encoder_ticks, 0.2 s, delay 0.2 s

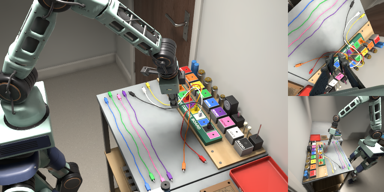R joints 25 25 12 109 17 36 -6, 542 -66 151, 25 20 -95, 34 90 28, 17. Torso joints 398. Base. Camera 159 -909 1009, 22 71 -67, 95 -30 0
2335,2336,2183,3290,2246,2458,1980,17,398,0,0,2048

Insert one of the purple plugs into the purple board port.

2301,2331,2171,3291,2294,2570,2128,17,398,0,0,2048
